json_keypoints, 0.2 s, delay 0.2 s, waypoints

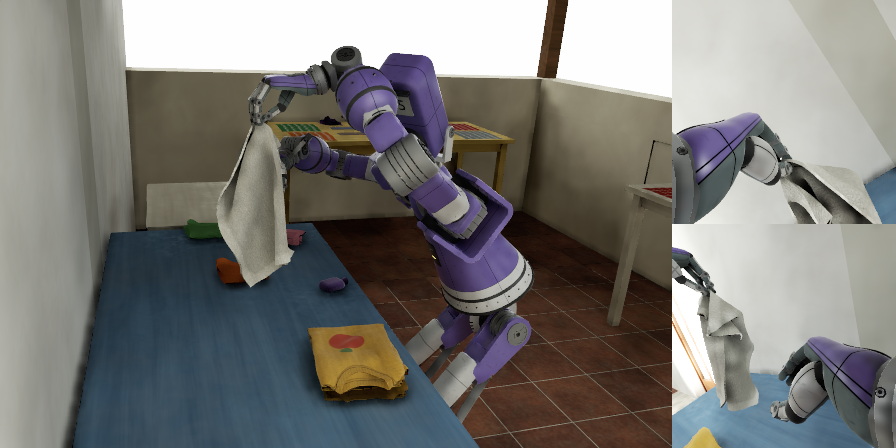R 469 -117 1121, 1 83 -55, 95 17 26, 32, tips 15 23 124, 21 70 126, 4 70 125, -12 71 121. L 538 106 1342, 50 0 -87, -87 0 -50, 0, tips 15 -44 123, 20 -57 126, 4 -53 124, -13 -49 122. Base. Camera 737 1407 1560, -27 -91 -32, -96 27 5
{"right": {"points": [468.0, -216.5, 1187.6, 443.7, -120.9, 1114.4, 493.5, -112.2, 1127.9], "thumb": [14.7, 23.0, 124.0], "index": [21.1, 70.5, 125.9], "middle": [4.0, 70.0, 124.9], "ring": [-12.2, 70.8, 121.4]}, "left": {"points": [477.7, 106.1, 1445.6, 529.3, 106.1, 1336.7, 546.6, 106.1, 1346.8], "thumb": [15.1, -44.3, 122.6], "index": [20.2, -56.9, 126.2], "middle": [4.3, -53.4, 124.1], "ring": [-12.7, -49.4, 121.6]}, "base": [0.0, 0.0, 0.000]}

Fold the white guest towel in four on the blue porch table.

{"right": {"points": [468.8, -214.8, 1187.4, 444.9, -119.5, 1113.8, 494.4, -110.9, 1127.2], "thumb": [14.6, 22.6, 124.0], "index": [21.3, 70.9, 125.5], "middle": [4.0, 69.9, 124.9], "ring": [-12.2, 70.9, 121.4]}, "left": {"points": [478.4, 107.4, 1445.2, 529.7, 107.0, 1336.3, 547.0, 106.9, 1346.3], "thumb": [18.3, -66.8, 111.5], "index": [19.6, -38.2, 118.4], "middle": [4.8, -47.3, 121.1], "ring": [-12.7, -50.1, 121.6]}, "base": [-3.8, -42.6, 0.000]}
